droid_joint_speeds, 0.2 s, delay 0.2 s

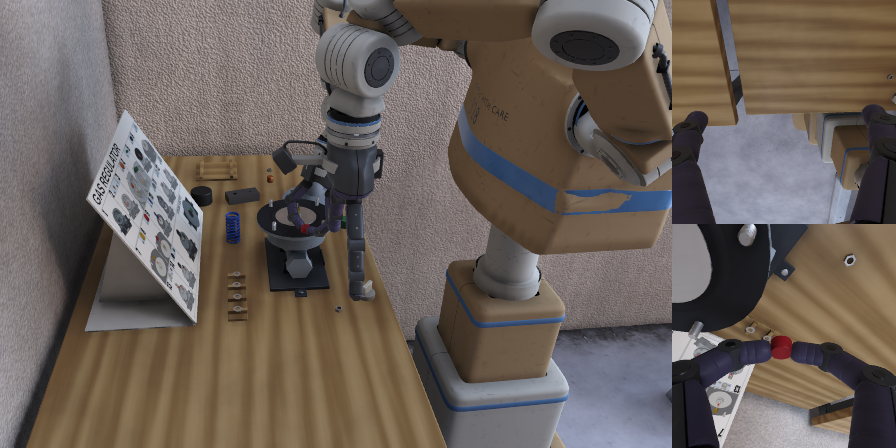R joints 100 11 -110 107 -59 -15 59, 399 -56 141, 29 20 -94, -59 81 0, 12, tips 0 -17 129, 0 12 130. L joints 137 31 -127 99 -75 37 -120, 398 295 320, 0 0 -100, 0 -100 0, 126, tips 0 75 146, 0 -74 147. Torso joints 548. Base. Camera 531 902 714, -17 -85 -49, -98 16 5

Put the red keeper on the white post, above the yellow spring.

[0.10, 0.78, -0.18, 0.25, 0.22, 0.14, -0.87, 1.00, 0.000, 0.000, 0.000, 0.000, 0.000, 0.000, -0.03, 0.01, 0.00, 0.02, 0.02, -0.03, 0.02, 0.00, 0.000, 0.000, 0.000, 0.000, 0.000, 0.000, 0.012, 0.000, 0.000, 0.00]
